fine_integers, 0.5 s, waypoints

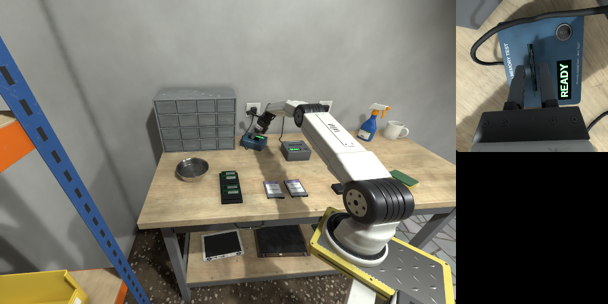R 670 -410 65, 43 8 -90, 18 -98 0, 18. Camera 167 412 586, 54 -64 -55, -76 -65 0
66979,-41019,6547,-30055,-2771,-6985,1763

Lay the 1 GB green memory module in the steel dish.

66394,-39549,10547,-29790,-995,-6672,1763
